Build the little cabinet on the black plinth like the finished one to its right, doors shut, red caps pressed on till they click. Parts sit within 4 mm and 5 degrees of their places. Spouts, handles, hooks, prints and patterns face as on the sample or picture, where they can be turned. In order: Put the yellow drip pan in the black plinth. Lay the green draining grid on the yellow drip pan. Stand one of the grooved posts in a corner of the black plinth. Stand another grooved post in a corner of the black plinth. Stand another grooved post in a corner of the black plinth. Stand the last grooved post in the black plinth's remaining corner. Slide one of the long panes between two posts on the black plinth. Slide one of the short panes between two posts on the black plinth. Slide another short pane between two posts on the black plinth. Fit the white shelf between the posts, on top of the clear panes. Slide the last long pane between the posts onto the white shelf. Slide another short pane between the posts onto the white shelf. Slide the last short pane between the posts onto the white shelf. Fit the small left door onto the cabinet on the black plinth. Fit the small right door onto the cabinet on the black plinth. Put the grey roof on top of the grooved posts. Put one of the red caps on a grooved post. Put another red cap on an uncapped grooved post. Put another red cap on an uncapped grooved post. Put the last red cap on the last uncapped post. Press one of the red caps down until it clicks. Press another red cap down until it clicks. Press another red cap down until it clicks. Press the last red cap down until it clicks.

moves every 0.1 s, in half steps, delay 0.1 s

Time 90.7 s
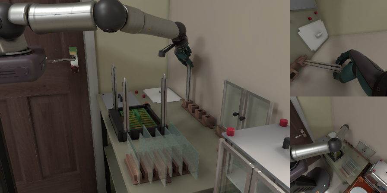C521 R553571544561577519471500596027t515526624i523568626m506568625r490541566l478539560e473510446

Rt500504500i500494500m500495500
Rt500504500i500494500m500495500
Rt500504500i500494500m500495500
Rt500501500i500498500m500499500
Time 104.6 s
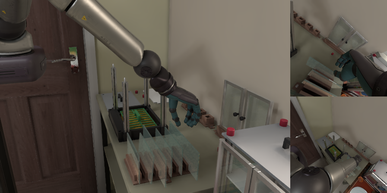C521 R530592428506600502595494531015t515532624i521562625m504562625r488562622l472565609e439481399

hold
hold
hold
hold
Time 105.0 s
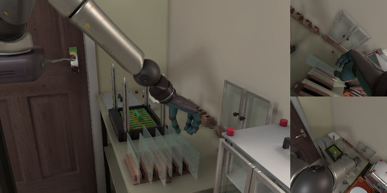C521 R530596427506600502596494529015t515532624i521562625m504562625r488562622l472565609e442483400

hold
hold
R498498502
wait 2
R498514502
R498528502
R498542502
R498544502
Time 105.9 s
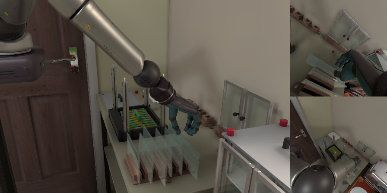C521 R530598428506600502596494529015t515532624i521562625m504562625r488562622l472565609e442484400

R498532502
R498518502
R498506502500500498500
hold
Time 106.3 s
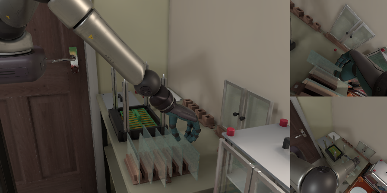C521 R530604428506600502596494529015t515532624i521562625m504562625r488562622l472565609e444489400

hold
hold
Rt501510499i500496500m500495500r500495500l500505500
hold
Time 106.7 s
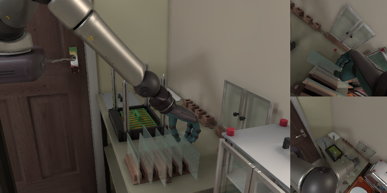C521 R530604428506600502596494529015t515532624i521561625m504562625r488562622l472565609e444489399

Ri500496500m500495500r500495500
Ri500496500
Ri500496500m500498500
Rt499503500m500497500r500498499
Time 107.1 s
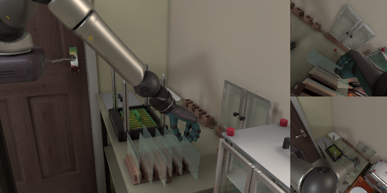C521 R530604428506600502596494529002t516540624i521556626m504557626r487557622l472569609e444489399

Rt499506499i499496499m500497499
Rt499508498i499495498m500497498
Rt500509497i499494498
Rt500509497m500497498
Rt499508497i500493498m500498498r501500500
Rt499507497
hold
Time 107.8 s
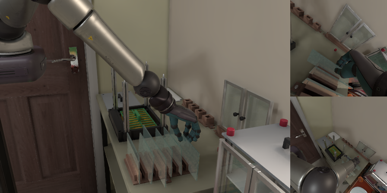C521 R530604428506600502596494529000t515540624i521555626m504556625r488556622l472569609e444489399

Rt499502499i500500499m500500501r499500500
R496490500t499503499i500501500
R496476500t499505498m501499501
R498454500t499507498i500498499
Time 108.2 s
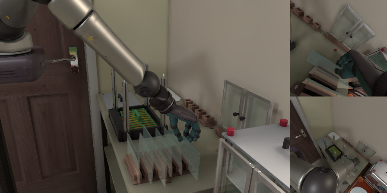C521 R530604428506600502596494529002t515540624i521556626m504556626r487557622l472570609e444489399

R498430502t499508498i500496499m501498500
R498402502t499508498i500494498m500497499r501499500
R498378502
R498358502t498501499i499497499m499499498
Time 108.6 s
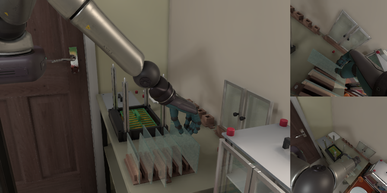C521 R530595428506600502596493529000t514541624i521556626m505556626r487557622l472570609e442482400

R497348506500500498500i499497499m499500499r500499499
R493346511500500496500t499503498i499495499m499501499
R490346523501500490500t500505497i499494498m499500498
R485350538501500486500t500507497m500499500r499499500
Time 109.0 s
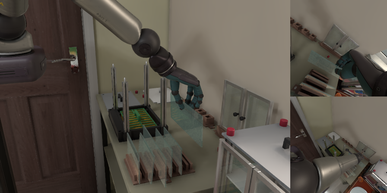C521 R530573428507600502596493529001t514539624i521555626m503557625r488556621l472570609e434467403

R481356554502500482500t501509497i500495498
R475366571500500482500
R470378589500500482500
R466392604500500484500
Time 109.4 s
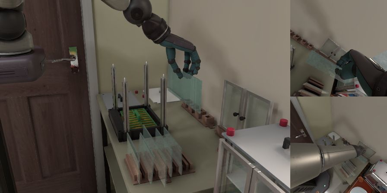C521 R528550435516599502595484528000t514540623i521554625m503556626r487556622l472570609e423453409

R463408620501500486500
R462424630499500490500
R461442638496500496500
R459454643494500503500
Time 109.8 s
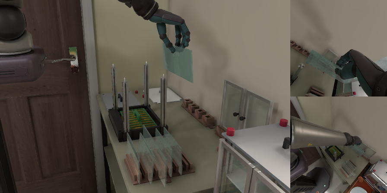C521 R523534453524597502593477528000t514540623i521554626m503556626r487556622l472570609e415440424

R460462644495500507500
R459464643493500511500e472466629
R461464642493500513500e472478609
R461472642491500515500e480488588
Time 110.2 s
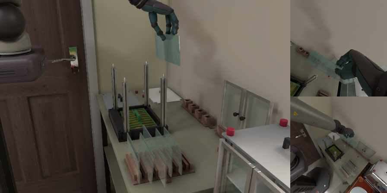C521 R517528475521598499594480529000t514540623i521554626m503556626r487556622l472570609e411431448

R463484642491500515500e493496575
R466510628491500513500e510502563
R473544601e530508557
R480566566497500506500
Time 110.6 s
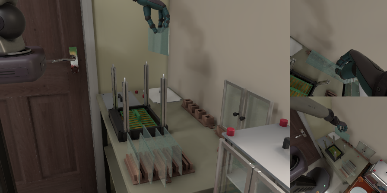C521 R511526497513599494595489530000t514540623i521555626m503556626r487556622l472570609e410430461

R487568537498500502500
R491552515
R494528505
hold
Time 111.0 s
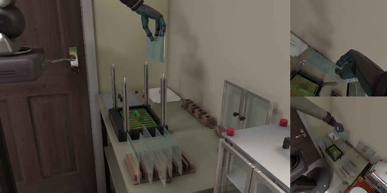C521 R509536506511599492595492530000t514540623i521555626m503556626r487556622l472570609e415432468

R498502498
hold
hold
R498500498500502500500
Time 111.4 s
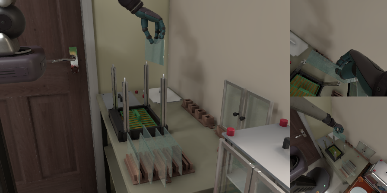C521 R509537506511599492595492530000t514540623i521555626m503556626r487556622l472570609e415432469

R498502498500502498500
R500506498501504494500
R498510498501506492500
R498516498
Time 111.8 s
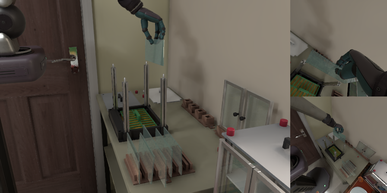C521 R509538506512599492595491529000t514540623i521555626m503556626r487556622l472570609e415432471

R496520498
R498520496
R498518496500500498500
R498512496
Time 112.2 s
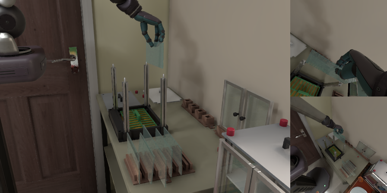C521 R509541506514599492596488527000t514540623i521555626m503556626r487556622l472570609e414433477

R498506498
hold
hold
hold
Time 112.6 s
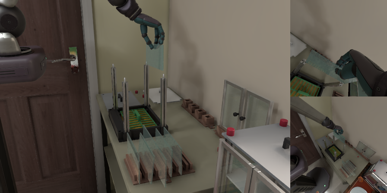C521 R509543506515599492596488527000t514540623i521555626m503556626r487556622l472570609e414434480

hold
hold
hold
R499500494
